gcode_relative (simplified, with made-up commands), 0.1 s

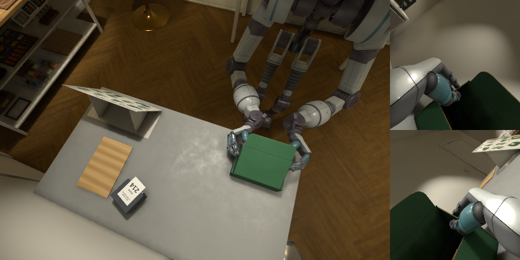R 763 -118 950, 93 35 13, 32 -92 21, 0, tips 24 49 153, 30 69 156, 6 66 154. L 734 107 968, 92 -40 2, -39 -91 -17, 8, tips 23 -45 153, 31 -76 157, 6 -71 155. Base. Camera 1071 -173 1893, -33 -19 -93, -40 92 -5

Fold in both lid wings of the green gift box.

T1 G91 G1 X0.0 Y0.0 Z0.0 A0.0 B0.0 C0.0 S0.6
T2 G91 G1 X0.4 Y11.9 Z4.9 A2.0 B2.1 C-2.7 S26.2
T2 M100 (thumb) -0.7 4.6 0.2
T2 M100 (index) -0.5 -2.9 -0.3
T2 M100 (middle) 0.0 -3.8 0.1
